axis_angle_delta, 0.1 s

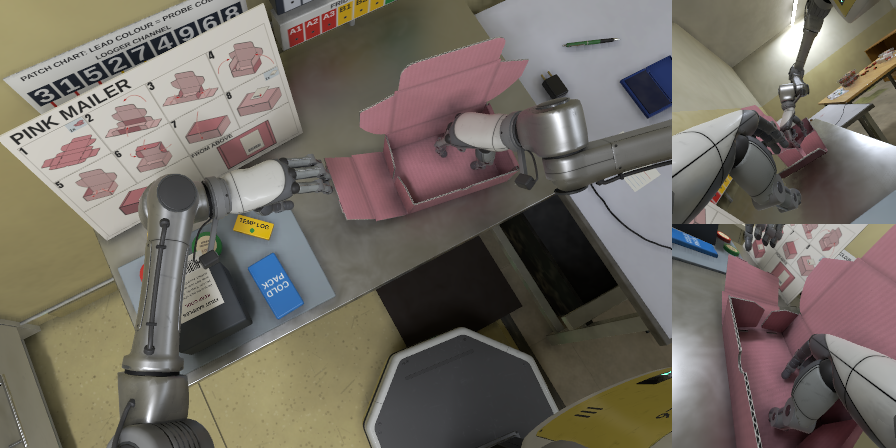R 552 -69 18, 1 0 -100, 73 68 0, 30, tips 13 17 134, 17 80 135, 7 47 79, -11 43 71. L 555 235 115, 0 -54 -84, 0 84 -54, 62, tips 12 -11 134, 25 -90 136, 6 -89 135, -11 -89 131. Base. Camera 260 298 975, 26 -10 -96, -37 -93 0

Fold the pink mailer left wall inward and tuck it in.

right position: -0.1 -0.2 -1.1; rotation: -0.44 0.71 -0.55 0.3; gripper: 3.0; thumb: 0.0 0.3 0.0; index: 0.0 0.3 0.1; middle: 0.0 0.0 0.0; ring: 0.0 0.0 0.0
left position: 0.1 0.1 -0.5; rotation: -0.94 -0.35 -0.01 0.8; gripper: 4.5; thumb: 0.2 -1.0 0.0; index: 0.0 0.8 0.0; middle: 0.0 0.7 0.0; ring: 0.0 0.7 0.0
base: 0.0 0.0 0.0
